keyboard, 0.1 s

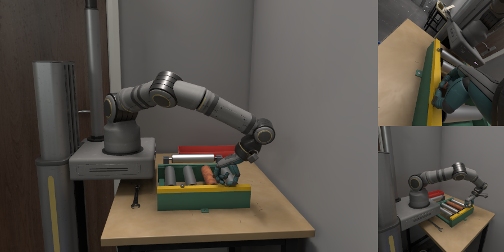R 121 390 920, 0 100 0, -91 -1 41, 3, tips 15 26 90, 15 48 92, 5 37 62. Base. Camera 465, 0 21 98, 100 -1 0

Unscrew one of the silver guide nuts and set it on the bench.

> a1 q5 x3 middle 0 0 -1
